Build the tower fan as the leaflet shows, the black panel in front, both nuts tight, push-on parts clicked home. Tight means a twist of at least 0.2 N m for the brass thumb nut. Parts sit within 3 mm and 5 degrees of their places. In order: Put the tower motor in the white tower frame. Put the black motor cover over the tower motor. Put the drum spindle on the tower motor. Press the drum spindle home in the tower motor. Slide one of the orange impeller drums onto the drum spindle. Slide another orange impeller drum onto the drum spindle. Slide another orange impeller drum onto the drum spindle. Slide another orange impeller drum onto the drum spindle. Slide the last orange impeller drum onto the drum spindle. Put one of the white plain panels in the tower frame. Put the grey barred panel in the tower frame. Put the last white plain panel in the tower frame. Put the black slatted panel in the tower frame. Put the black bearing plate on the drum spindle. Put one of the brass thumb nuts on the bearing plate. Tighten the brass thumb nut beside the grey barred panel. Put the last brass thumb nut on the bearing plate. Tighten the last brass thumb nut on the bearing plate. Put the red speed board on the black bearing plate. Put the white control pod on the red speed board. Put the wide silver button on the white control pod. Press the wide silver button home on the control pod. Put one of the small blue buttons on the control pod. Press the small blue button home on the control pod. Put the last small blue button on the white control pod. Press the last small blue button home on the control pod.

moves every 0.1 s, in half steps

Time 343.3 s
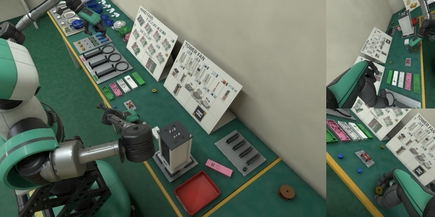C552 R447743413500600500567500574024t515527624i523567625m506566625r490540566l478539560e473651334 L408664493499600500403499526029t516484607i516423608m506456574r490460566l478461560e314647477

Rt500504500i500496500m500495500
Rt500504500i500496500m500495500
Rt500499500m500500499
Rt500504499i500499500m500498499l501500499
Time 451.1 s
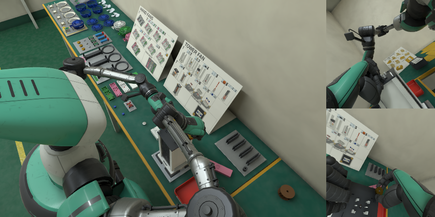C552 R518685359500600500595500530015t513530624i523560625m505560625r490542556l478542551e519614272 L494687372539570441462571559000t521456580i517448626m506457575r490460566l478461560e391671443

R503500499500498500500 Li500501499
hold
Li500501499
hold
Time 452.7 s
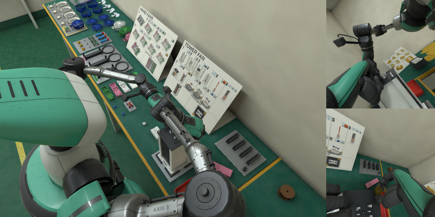C552 R518685359500600500600500502015t512530624i522560625m507559625r490542556l478542551e519612280 L494687372539571441462571560000t521456580i517450625m506457575r490460566l478461560e391671443

R500502500500528500500
R502504501499534502500t513528489m499490496 Li499498500
R503504499499532502500
R501502498500522500500t516528489m499490495
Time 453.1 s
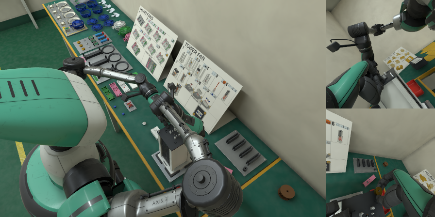C552 R518685359500600500598500481014t509530624i522560625m507559625r490542556l478542551e518612286 L494687372539571441462571560000t521456580i517450625m506457575r490460566l478461560e391671443

R502500501500494500500
hold
Rt517528489m499491496
hold
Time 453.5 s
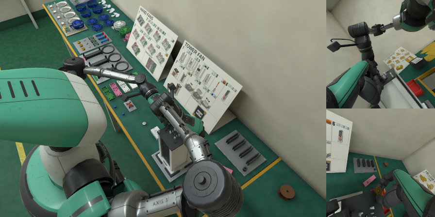C552 R518685359500600500599500484014t510530624i522560625m506558624r490542556l478542551e518612285 L494687371539571441462571560000t521456580i517450625m506457575r490460566l478461560e391671443

hold
Rt512519494i499488496m500495498
R502498501t503505499i500497499m500499499 L502512497
Rt500499500i500501500m500501500 Li499498500
R502496501t500498500i499501500m500501500
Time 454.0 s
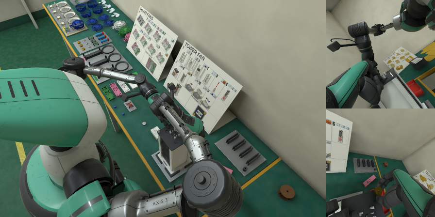C552 R518684359500600500599500484016t509529624i523561626m506560625r490542556l478542551e518612285 L494687372539571441462571560000t521456580i517449625m506457575r490460566l478461560e391671443

Rt501498500i499502500m500501500
Rt501498500i499502500m500502500
Rt503494500i500506500m500507500r500499502l500499501
Rt505493500i501507499m500510499r500497503l501497503
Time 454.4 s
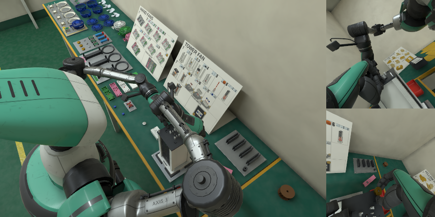C552 R518684359500600500599500484023t510527624i522565626m506563625r490542556l478542551e518612285 L494687372539571441462571559000t521456580i517449625m506457575r490460566l478461560e391671443

Rt506493500m500507500r500499506l500499504
R503502499t505496501i501502500r500499504l500499503
Rr500500503l501499505
Rt502500501r500500502
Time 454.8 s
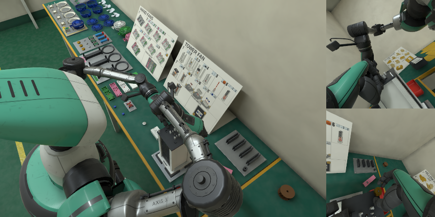C552 R518684359500600500599500484035t515520624i524570625m506571625r490540562l478539556e518612285 L494687372539571441462571559000t521456580i517449625m506457575r490460566l478461560e391671443

R502502501500498500500t501503500i500498500m500498500r500500504l501500504
R502504501500494500500t500505500m500499500l500500502 Li500499500
R499506502500486500500t501514498i499494499m500495499r500501500l500501499
R500504500500468500500t501523494i499490497m500491497r500500497l500500497
